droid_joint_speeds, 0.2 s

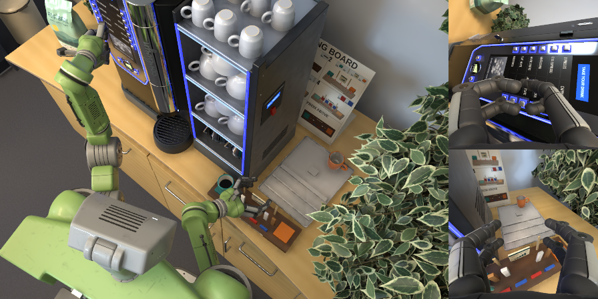R joints -47 -27 42 110 76 116 -75, 463 -123 183, 78 -50 -38, -54 -84 0, 72, tips 19 -44 146, 18 44 146, -18 44 146, -18 -45 146. L joints 33 35 57 83 134 140 -59, 564 472 538, 83 38 -41, 40 9 91, 0, tips 1 0 147, 18 -11 108, -18 -11 108, -18 11 108. Torso joints 703. Base. Camera -19 -275 1493, 39 23 -89, 47 -88 -2

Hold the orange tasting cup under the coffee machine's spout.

[0.86, 0.21, -0.18, -0.06, 0.98, -0.92, 0.13, 0.43, 0.000, 0.000, 0.000, 0.000, 0.000, 0.000, 0.000, 0.000, 0.000, 0.000, 0.000, 0.000, 0.00, 0.00, 0.00, 0.00, 0.00, 0.00, 0.00, 1.00, 0.000, 0.000, 0.000, 0.000, 0.000, 0.000, 0.000, 0.000, 0.000, 0.000, 0.000, 0.000, 0.000, 0.000, 0.000, 0.00]
